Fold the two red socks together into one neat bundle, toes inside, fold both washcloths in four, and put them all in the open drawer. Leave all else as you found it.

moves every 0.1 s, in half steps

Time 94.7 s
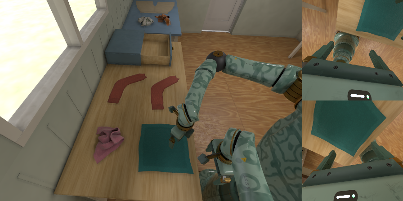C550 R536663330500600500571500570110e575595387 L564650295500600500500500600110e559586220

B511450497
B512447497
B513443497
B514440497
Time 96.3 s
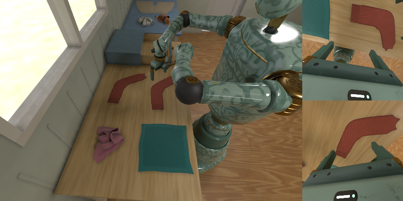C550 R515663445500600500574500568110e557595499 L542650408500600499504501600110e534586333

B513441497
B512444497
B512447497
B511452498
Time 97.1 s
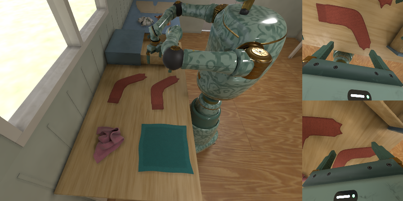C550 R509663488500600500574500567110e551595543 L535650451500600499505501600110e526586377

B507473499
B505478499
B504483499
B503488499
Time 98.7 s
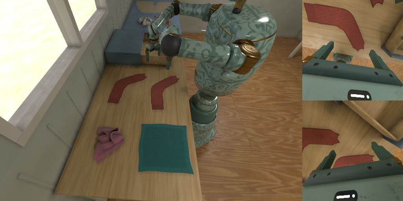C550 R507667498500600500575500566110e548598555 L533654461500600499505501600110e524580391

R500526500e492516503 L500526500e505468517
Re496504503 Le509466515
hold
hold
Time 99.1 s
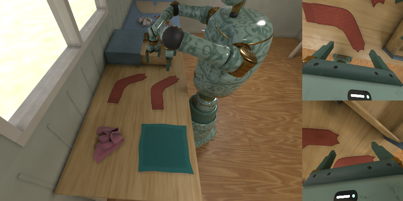C550 R507670498500600500575500566110e547599555 L533657461500600499505501600110e525573394

hold
hold
R498502498500488500460 L487504494501500504460
R495504497500474500460 L471508485501500506460
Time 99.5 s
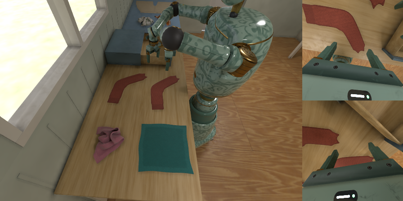C550 R507670498500600500572500569093e547600555 L532657460499600499505501600093e525574394

R491506494500456502460 L446514473504502511460
R486510488500440502472 L425520465505502515472
R483512487501428504500 L414522460503502518500
R484512489501424504500 L409524457503500520500
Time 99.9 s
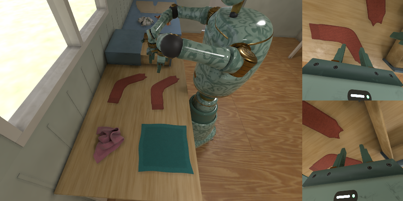C550 R504673495498600500531500595042e545603553 L515662452487599502507499600042e523577386

R482510489501424504500 L407524458506500521500
R481512487500422502500 L407524456506502521500
R481512487500422502500 L407524458504502522500
R483512487501422504500 L407524458503500520500
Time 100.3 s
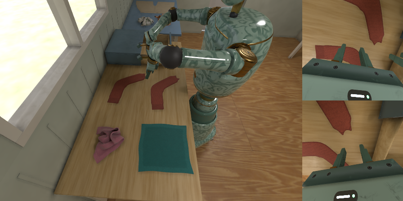C550 R500675493497600499474500597042e544607550 L495667442472596506508496600042e523583376

R483512487499422504500 L407522458506500521500
R483512487501424504500 L407522458506502521500
R483512487503424504500 L407522458504502522500
R482512489503422504500 L407522458504500522500
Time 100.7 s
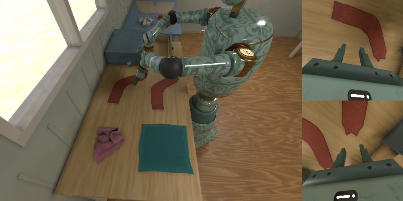C550 R497678490495600499430498572042e543612547 L477672434460591509509495599042e523590368

R484512489503422504500 L407522458506500521500e503530481
R483512487503422506500 L407522458506502521500
R481512487503424506500 L407522458506502521500
R483512487503424506500 L409520457505502519500
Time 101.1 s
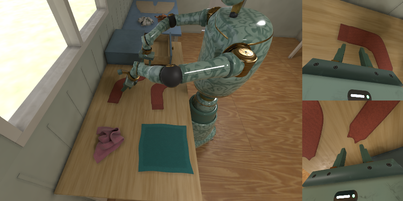C550 R493680487494600498403495522042e542616543 L457677424447584512511493599042e524598365

R482512489503424506500 L409520459505502519500
R484514489503426506500 L414522462505500519500
R486522488503438504500 L432532469503500518500e502540522
R490534492503454504500 L452538480502500514500
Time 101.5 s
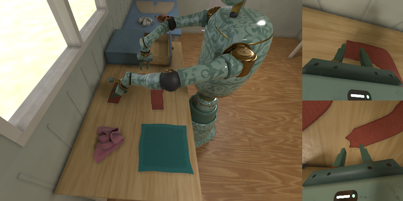C550 R489685484493600496407492465042e541619540 L439684415436576515513492599042e524607367

R497546494500472502500 L474546490
R500550498 L492550499
R500540500500498502500 L498540502
R500528500 L500526502
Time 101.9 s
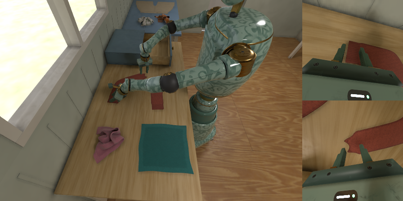C550 R489694484492600496410491457042e542625537 L436693414435574515513491599042e525615372

R502514500
R502504500500500500500 L500502502
hold
hold
R500500500 L500500500
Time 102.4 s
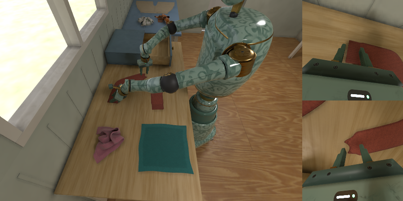C550 R489696484492600496410491457042e543626536 L436694414435574515513491599042e525616373

R498508500500502500500 L498506500
R496516501 L498512502
R496518501500502500500 L500514502
R498518500500502500500 L500512500500500502500
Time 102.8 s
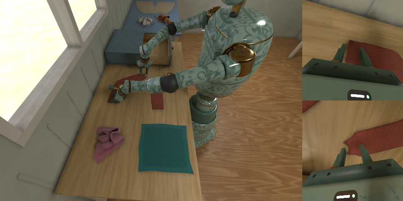C550 R488698484492600496409491458042e543627535 L436696414435574515513491599042e526618375

R500516500 L500508500
R500512498 L502504500
R500508500 L502502500
R500508500 L500504500
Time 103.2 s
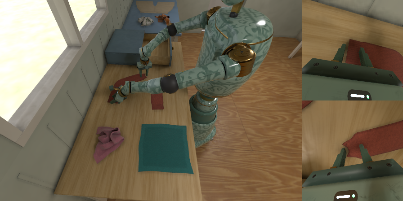C550 R488701484492600496409491459042e543629534 L436697414434574515513491599042e526619375

R500508500
L498504502
hold
hold
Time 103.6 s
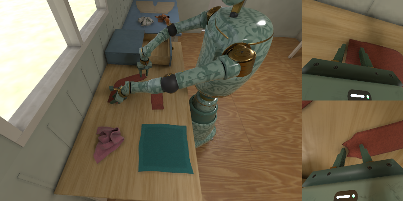C550 R488701484492600497409492459042e543629534 L436698415434574515513491599042e526620376

R500506500 L498500498
hold
L498502500
hold
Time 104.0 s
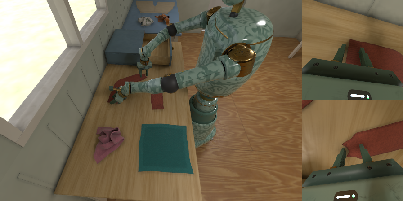C550 R488701484492600497409492459042e543629534 L436698414434574515513491599042e526620377

hold
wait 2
R500504500 L498502500
hold
R500506500 L498502500
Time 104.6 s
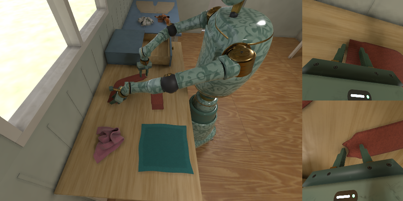C550 R488701484492600497409492459042e543629534 L435699414434574515513491599042e526620377

hold
L498502502
L498502502
hold
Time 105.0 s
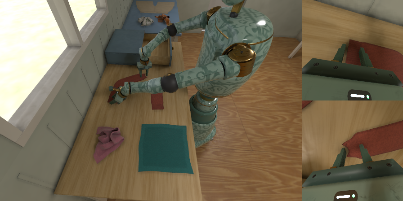C550 R488701484492600497409492459042e543629534 L435699415434574515513491599042e526621378

hold
L498502500
R500504500
L498502500
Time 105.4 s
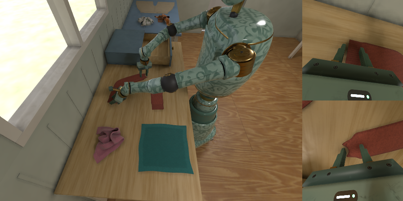C550 R488701484492600497409492459042e543629534 L435699415434574515513491599042e527621378

R500506500
L498502500
hold
L498502500
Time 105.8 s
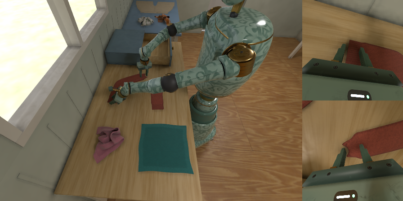C550 R488701484492600497409492459042e543629534 L435699415434574515513491599042e527621379

hold
hold
hold
L498502500
R500504500
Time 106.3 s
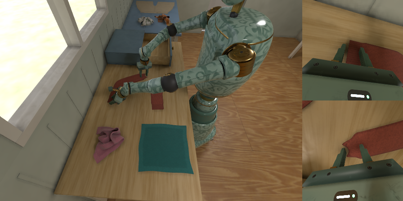C550 R488701484492600497409492459042e543629534 L434700414434574515513491599042e527622380

L498502502
R500506500 L498502502
hold
L498502500
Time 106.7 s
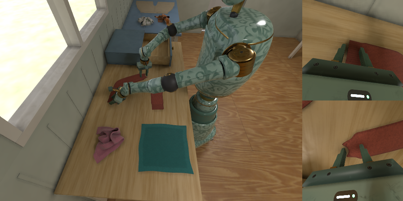C550 R488701484492600497409492459042e543629534 L434700415434574515513491599042e527622381

hold
hold
hold
L498502500
hold
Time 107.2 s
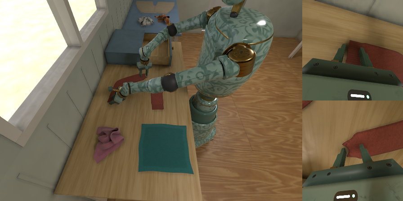C550 R488701484492600497409492459042e543629534 L434700415434574515513491599042e527622381

L498504500
hold
hold
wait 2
R496506499500500500492 L499504504500502500492
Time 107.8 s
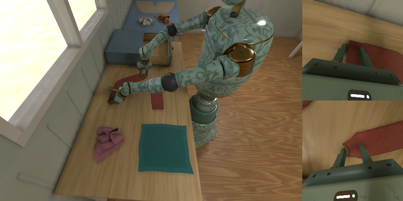C550 R488701484492600497409492459042e543629534 L434700415434574515513492599042e527623381

R493506497500500500484 L499504508500502500484
R489506496 L500502510502500500500
R489504494498500500490 L500502512502500500490
R487504494 L500502510500500500490
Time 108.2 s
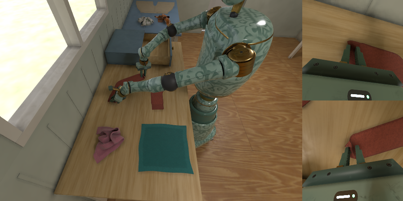C550 R486701483493600497409492459017e542629532 L434700417434574515513491599016e527623382

R489502496498500502491 L501500508500500500493
R489502496 L502500510
R491502495500500500495 L502500510500500500495
R491500495 L502500510
